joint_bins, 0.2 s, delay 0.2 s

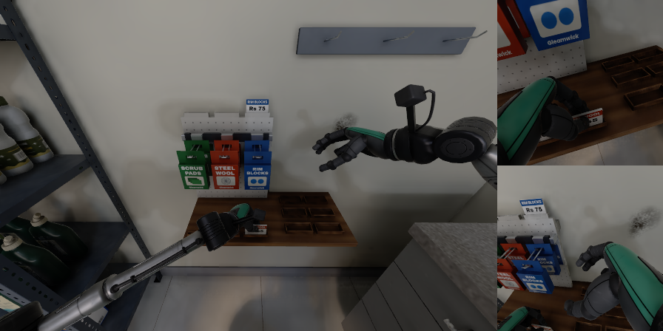R joints 43 60 -13 121 70 -60 61, 547 -183 303, 20 69 -70, 98 -15 14, 60, tips 15 10 124, 23 85 125, 7 84 125, -10 40 66, -21 39 59. L joints 47 31 -59 109 16 -59 78, 537 -22 48, 13 -47 -87, -99 -5 -12, 0, tips 15 -39 124, 23 -53 125, 6 -54 125, -10 -40 63, -21 -39 56. Torso joints 198. Base. Head 0 22. Camera 175 0 515, 84 0 -54, 0 -100 0

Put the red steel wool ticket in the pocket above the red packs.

128 128 128 128 128 128 128 159 128 128 128 128 128 128 128 128 128 128 128 128 128 128 128 138 133 134 143 140 113 127 0 128 128 128 128 128 128 128 128 128 128 128 127 129 127 127 128 128 128 128 128 128
